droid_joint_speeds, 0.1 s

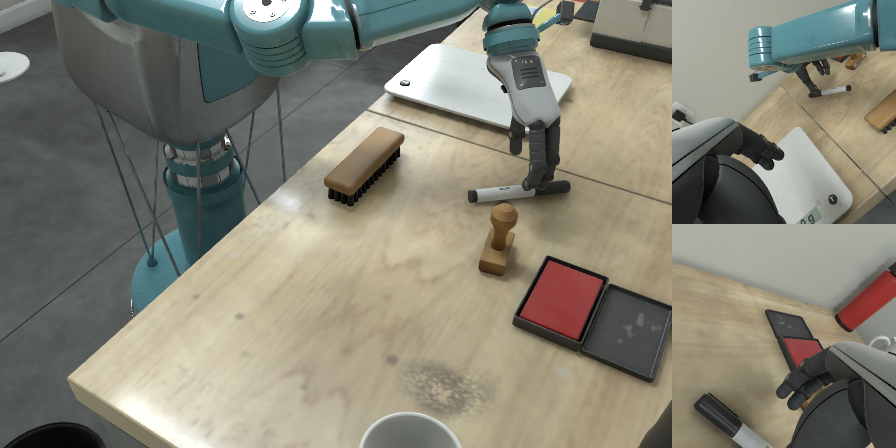R joints 94 -1 -64 45 27 -98 86, 705 -111 58, 4 3 -100, 64 -77 0, 59, tips 15 10 125, 21 84 126, 4 83 126. L joints 136 22 -79 129 94 -100 107, 369 42 217, 0 0 -100, -100 0 0, 96, tips 15 12 123, 21 -106 124, 4 -106 125. Torso joints 212. Camera 859 -797 536, -41 63 -66, 85 53 -1

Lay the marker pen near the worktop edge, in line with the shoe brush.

[-0.16, -0.01, -0.03, -0.03, -0.08, 0.14, 0.08, 0.46, 0.000, 0.000, 0.000, 0.000, 0.000, 0.000, 0.000, -0.017, 0.000, 0.00, -0.01, 0.00, 0.00, 0.00, 0.00, 0.01, 0.00, 0.000, 0.000, 0.000, 0.000, 0.000, 0.000, 0.000, 0.000, 0.000, 0.000]
